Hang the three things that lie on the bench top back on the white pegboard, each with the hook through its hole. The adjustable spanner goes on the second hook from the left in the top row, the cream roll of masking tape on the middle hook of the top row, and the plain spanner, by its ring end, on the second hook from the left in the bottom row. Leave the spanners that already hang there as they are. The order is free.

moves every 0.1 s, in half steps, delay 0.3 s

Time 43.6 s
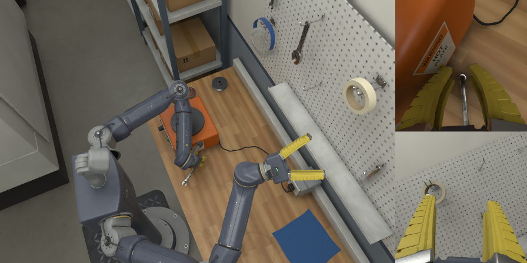C561 R576740356591459512533550420099e490788273 L473923440527587542584500446034e452844497

hold
L500514500
L500528500
L500530500
L501524498
L501520498
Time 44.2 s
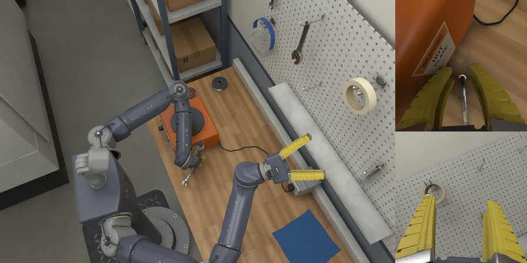C561 R576740356591459512533550420099e490788273 L473924440527587542584500446034e452845497

L500516500
L500510500
L500510500500500500497
hold
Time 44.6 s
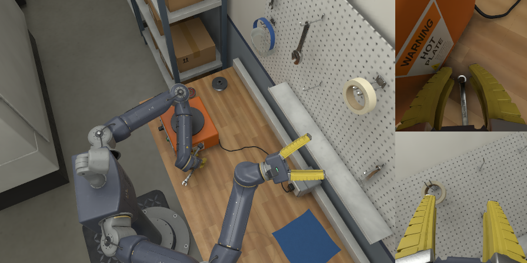C561 R576740356591459512533550420099e490788273 L473930440527587542584500446034e451850496

hold
hold
hold
hold
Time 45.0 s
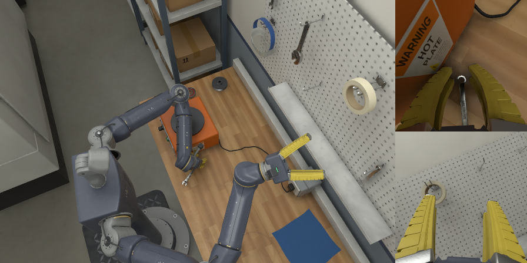C561 R576740356591459512533550420099e490788273 L474930440527587542584500446034e451851496

L499510502500500500490
L500510500500500500490
L500510500500500500490
L500508500500500500490
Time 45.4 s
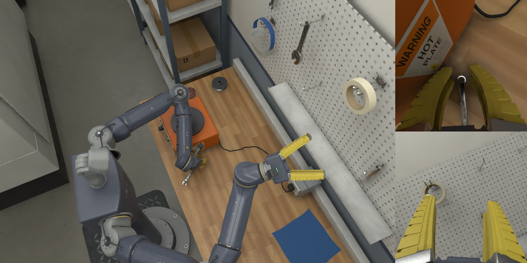C561 R576740356591459512533550420099e490788273 L474930440527587542584500446033e451851496

L499508502500500500490
L499508502502500501490
L499508502502500501490
L500508500500500500492
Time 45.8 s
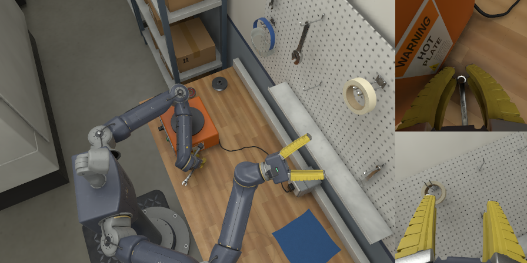C561 R576740356591459512533550420099e490788273 L474930440527587542584500446020e451851497

L497508500500500500492
L497508500500500500492
hold
hold
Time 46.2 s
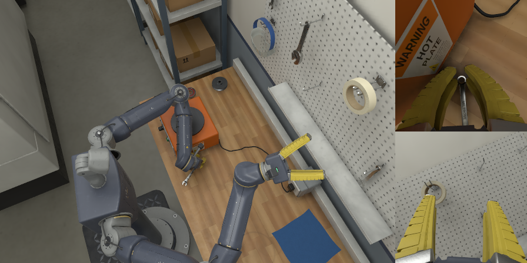C561 R576740356591459512533550420099e490788273 L474931440527587542584500446016e451851497

L498486499503500500500
L501464496504504498500
L512454486510512492500e524464476
L519460477518520488500
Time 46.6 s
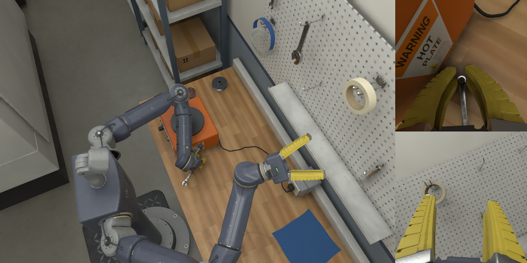C561 R576740356591459512533550420099e490788273 L474930440527587542584500446015e451851497

L522468469520524485500
L522472469520524482500
L522474469520526482500
L522476469521526481500
